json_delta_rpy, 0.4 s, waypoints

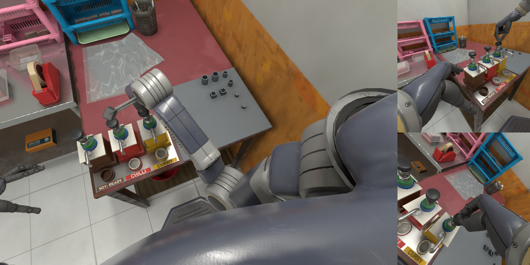R 477 22 229, 2 2 -100, 96 27 2, 0, tips 15 43 123, 24 50 125, 6 50 124, -10 40 61, -20 39 55. L 348 374 192, 4 -61 -79, -92 28 -26, 96, tips 15 12 123, 21 -106 124, 4 -106 125, -13 -107 122, -28 -104 102. Base. Head -22 64. Camera 86 -21 764, 41 -16 -90, -37 -93 0

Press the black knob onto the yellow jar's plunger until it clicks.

{"right": {"position": {"x": 0.3, "y": -2.3, "z": -5.4}, "rotation": {"roll": -0.7, "pitch": 1.0, "yaw": 0.0}, "thumb": {"thumb_x": 0.9, "thumb_y": 9.5, "thumb_z": -3.6}, "index": {"index_x": -1.4, "index_y": -4.7, "index_z": -1.6}, "middle": {"middle_x": -0.2, "middle_y": -3.5, "middle_z": -1.4}, "ring": {"ring_x": 0.0, "ring_y": 0.9, "ring_z": -3.9}, "little": {"little_x": -0.1, "little_y": 0.0, "little_z": -2.5}}, "left": {"position": {"x": 1.1, "y": 0.0, "z": 0.0}, "rotation": {"roll": 0.0, "pitch": 0.1, "yaw": 0.0}}}
